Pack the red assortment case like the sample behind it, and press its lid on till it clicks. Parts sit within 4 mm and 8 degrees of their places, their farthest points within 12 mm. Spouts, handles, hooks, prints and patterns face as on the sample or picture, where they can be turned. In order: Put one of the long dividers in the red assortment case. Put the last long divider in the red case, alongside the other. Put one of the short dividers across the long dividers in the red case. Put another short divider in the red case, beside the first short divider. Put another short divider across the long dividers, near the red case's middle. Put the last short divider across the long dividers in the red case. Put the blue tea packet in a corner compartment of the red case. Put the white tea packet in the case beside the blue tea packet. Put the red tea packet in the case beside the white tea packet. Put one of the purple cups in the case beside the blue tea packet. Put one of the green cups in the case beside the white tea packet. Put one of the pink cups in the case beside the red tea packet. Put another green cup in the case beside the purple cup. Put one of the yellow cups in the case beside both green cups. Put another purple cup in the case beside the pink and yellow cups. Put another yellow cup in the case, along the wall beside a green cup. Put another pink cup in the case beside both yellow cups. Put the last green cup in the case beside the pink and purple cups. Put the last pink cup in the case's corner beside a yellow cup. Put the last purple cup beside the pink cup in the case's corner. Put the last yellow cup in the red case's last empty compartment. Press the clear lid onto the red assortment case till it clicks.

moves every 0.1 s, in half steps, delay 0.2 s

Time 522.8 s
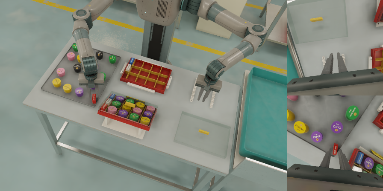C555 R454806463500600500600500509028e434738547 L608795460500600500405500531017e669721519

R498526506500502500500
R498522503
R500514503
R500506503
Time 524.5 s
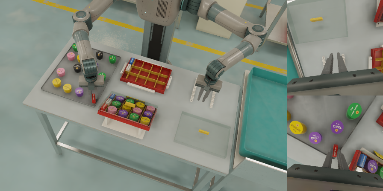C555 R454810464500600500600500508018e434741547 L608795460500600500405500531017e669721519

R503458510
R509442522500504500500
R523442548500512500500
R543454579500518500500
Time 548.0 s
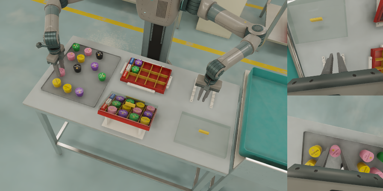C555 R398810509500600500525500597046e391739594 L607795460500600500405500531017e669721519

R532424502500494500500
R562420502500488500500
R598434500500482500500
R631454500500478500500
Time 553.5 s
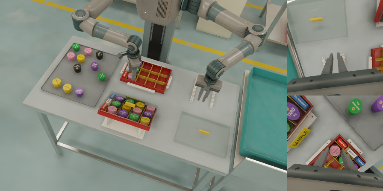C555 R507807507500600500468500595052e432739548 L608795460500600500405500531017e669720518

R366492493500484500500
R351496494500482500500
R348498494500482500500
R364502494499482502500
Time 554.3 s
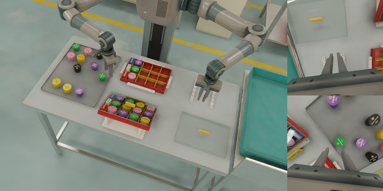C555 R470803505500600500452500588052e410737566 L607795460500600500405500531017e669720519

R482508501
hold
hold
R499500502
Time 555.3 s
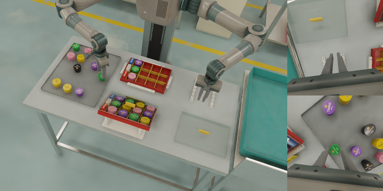C555 R461806504500600500450500587052e407738570 L608795460500600500405500531017e669720518

R499522502
R499514502
hold
hold
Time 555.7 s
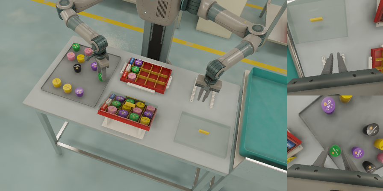C555 R461810504500600500450500587055e407740570 L608795460500600500405500531017e669720518

hold
R500498503500500500497
R500498503500500500496
R500498503500500500497
hold
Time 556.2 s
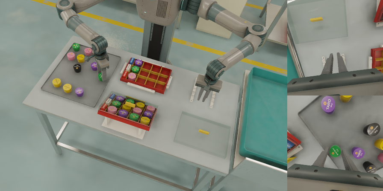C555 R461810504500600500450500587052e407741570 L608795460500600500405500531017e669720518

R499498502500500500497
hold
hold
R498492503500500500497
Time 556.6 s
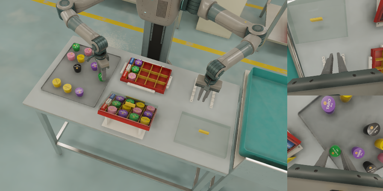C555 R462810504500600500450500587047e407741570 L608795460500600500405500531017e669720518

R500482503
R505454506500506500500e504474495
R515428509500514500500e506458492 Le494502495
R544402519500536500500
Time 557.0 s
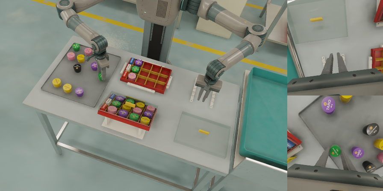C555 R462809504500600500450500587046e407740570 L607795460500600500405500531017e669720518

R574396532500558500500
R610402544500576500500
R630422554500586500500e551436453
R643450560500592500500e563428448
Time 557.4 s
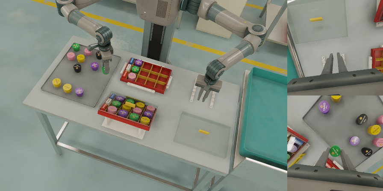C555 R470793507500600500471500596045e409732568 L607795460500600500405500531017e669721519

R646470562501594498500e574434443
R648492563501594498500
R649508562501594498500
R645528561500594497500
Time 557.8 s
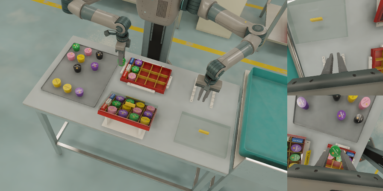C555 R494785517499600500523500597045e418721559 L608795460500600500405500531017e669720518

R639548559500594497500
R623562554500584497500
R603566544501570498500
R576560533501548498500
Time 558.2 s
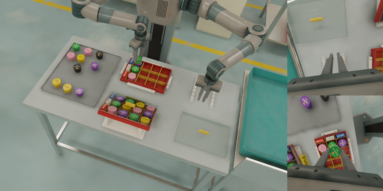C555 R518790526499600500570501571045e434718548 L608795460500600500405500531017e669720518

R550548523498528499500
R526534515
R511518509
R505508504501502498500
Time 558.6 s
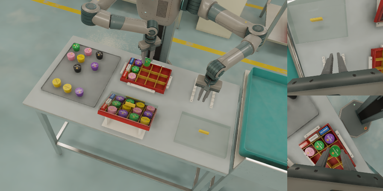C555 R531800531499600500587500549045e447723541 L608795460500600500405500531017e669720518

R500502503
hold
hold
R499506502
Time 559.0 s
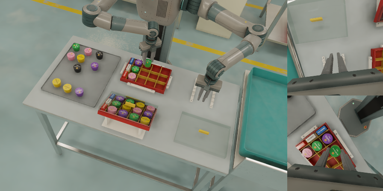C555 R532802532500600500588500548045e448725540 L607795460500600500405500531017e669720518

R500518503
R500534503e508518496
R499542502
R499536502
R499524502
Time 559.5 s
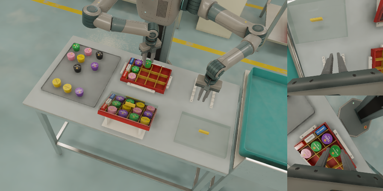C555 R532805532500600501588500548045e448726540 L608795460500600500405500531017e669720518

hold
hold
hold
R499500502499500502510
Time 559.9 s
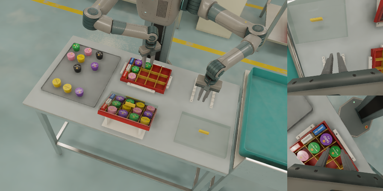C555 R532810532500600501588500548045e449729540 L608795460500600500405500531017e669720518

hold
hold
R498498503498500499500
R498492503
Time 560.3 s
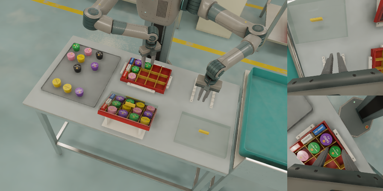C555 R532810532499600500588500548055e449729540 L608795460500600500405500531017e669720518

R498484503
R496470502
R490458503
R468456506
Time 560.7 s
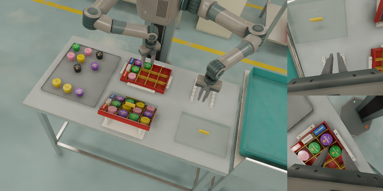C555 R532809532500600500588500548055e449729540 L608795460500600500405500531017e669720518

R434468507
R393482511
R359492513
R338496514e362500591
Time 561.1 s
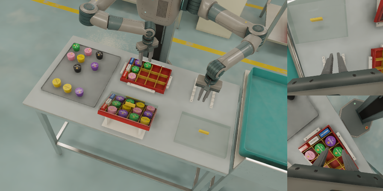C555 R525803532500600499587500548055e444724542 L608795460499600500405499531017e669720518

R328498517e356498609
R325498517
R324498519
R324500516
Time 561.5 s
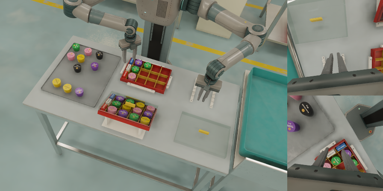C555 R499802534501600499587500548055e421724557 L607795460500600500405500531017e669720518

R323500518e396510639
R324500516e411506639
R324498516e426504635
R329498515
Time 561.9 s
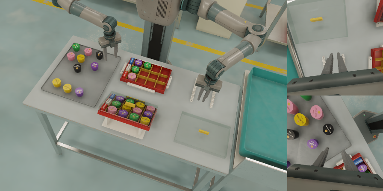C555 R469803536501600500587500548055e400726580 L607795460500600500405500531017e669720518

R337498516
R356502513
R379508513
R410512509
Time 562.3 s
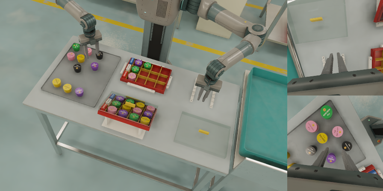C555 R440802539501600500588499548055e388727603 L607795460500600500405500531017e669721518

R440514506
R464512505
hold
R493502502
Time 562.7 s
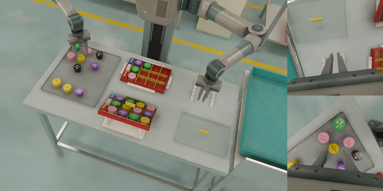C555 R425805540501600500588499548055e384730614 L607795460500600500405500531017e669721518

R499500502
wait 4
R502498501
hold
hold
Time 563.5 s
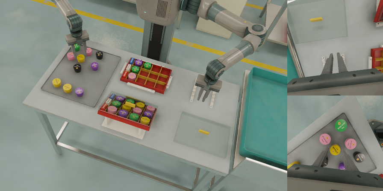C555 R424806540500600500588500548055e384730615 L607795460500600500405500531017e669721518

R502510501
R502520501e503502490
R500526503
R499522502
R500516503500500500500
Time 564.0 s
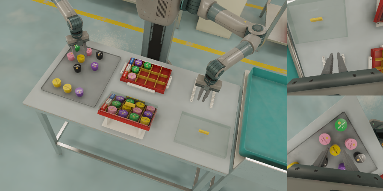C555 R424808540500600500588500548055e384730615 L607795460500600500405500531017e669720518

hold
hold
hold
hold
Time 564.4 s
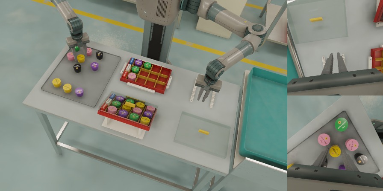C555 R424810540500600500588500548055e384731614 L607795460500600500405500531017e669720518

R500498500500500500497
R500498500500500500496
R499498502500500500497
R500498503
R500498503500500500497
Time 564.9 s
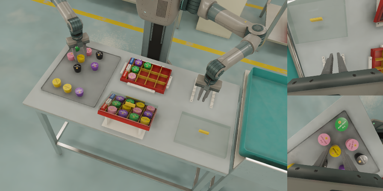C555 R424810540500600500588500548049e384731614 L607795460500600500405500531017e669720518

hold
R500498503500500500497
hold
R502494501
R500486500
R504466501
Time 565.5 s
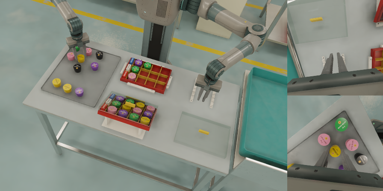C555 R424810540500600500588500548046e384731614 L607795460500600500405500531017e669720518

R510444500
R534432496
R565432487
R605448478e527470420
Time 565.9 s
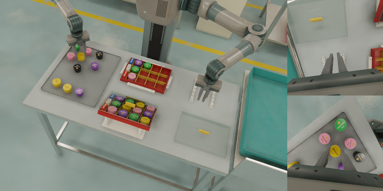C555 R425805540500600500588500548045e384730614 L607795460500600500405500531017e669720518

R636468471e540470392
R660484466e553474372
R671494465e568480358
R674496464
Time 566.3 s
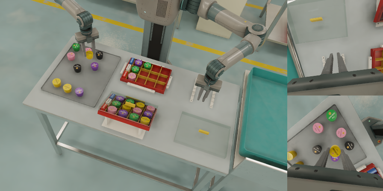C555 R443797536500600500588500548045e388725604 L607795460500600500405500531017e669720518

R675498466
R675498466
R676498464e614492365
R674500464e626492372
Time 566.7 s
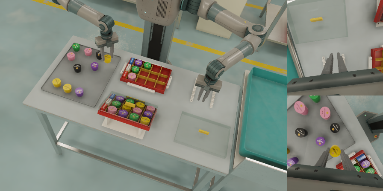C555 R472796529499600500588500548045e400721580 L607795460500600500405500531017e669720518

R674498464e634494381
R664498467e635496397
R653498471
R631502474
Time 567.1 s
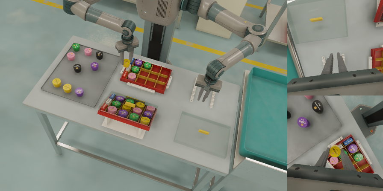C555 R505796522499600501588500548045e427719553 L608795460500600500405500531017e669720518

R604506479
R574516486
R546522493
R522526497
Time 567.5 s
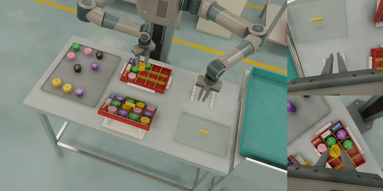C555 R523797518499600501588500548045e441720544 L608795460500600500405500531017e669720518

R510522500
R502518501
hold
R499504502
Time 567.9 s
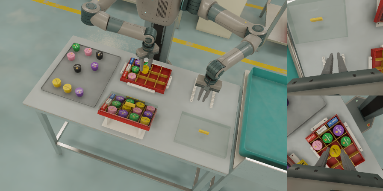C555 R528801517500600500588500548045e447722541 L607795460500600500405500531017e669720518

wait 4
R498498503
hold
R496498505
hold
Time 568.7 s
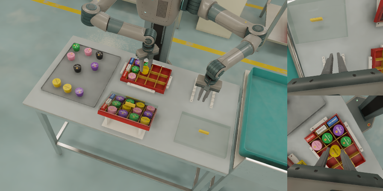C555 R528803517500600500588500548045e447724541 L608795460500600500405500531017e669720518

R498498503
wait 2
R499508502
R499518502
R499532502
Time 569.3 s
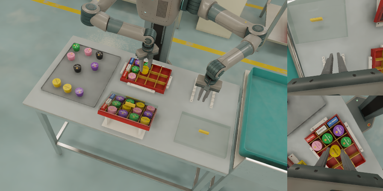C555 R527803517500600500588500548045e447724541 L608795460500600500405500531017e669720518

R500540503
R499536504
R498526503
hold
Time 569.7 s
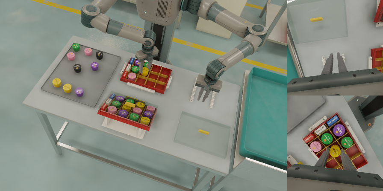C555 R527807517500600500588500548045e447727541 L608795460500600500405500531017e669720518

R499504502
hold
hold
R499500502500500500510
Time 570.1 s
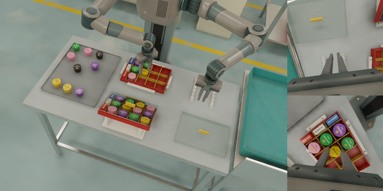C555 R527810517500600500588500548046e447729541 L608795460500600500405500531017e669720518

hold
hold
hold
R499492504
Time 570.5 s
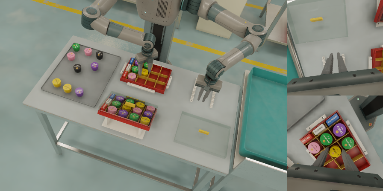C555 R527811517500600500588500548056e447729541 L608795460500600500405500531017e669720518

R499484504
R495470504500498500500
R488456503500496500500
R466454504500488500500
R433466509498480499500
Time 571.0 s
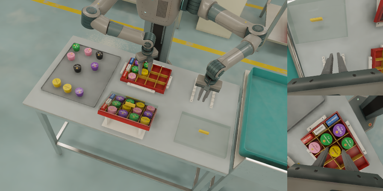C555 R527809517500600500587500549056e447728541 L608795460500600500405500531017e669720518

R393482514500470500500
R358492517500464500500e381492570
R337496518500460500500
R326498520500458500500
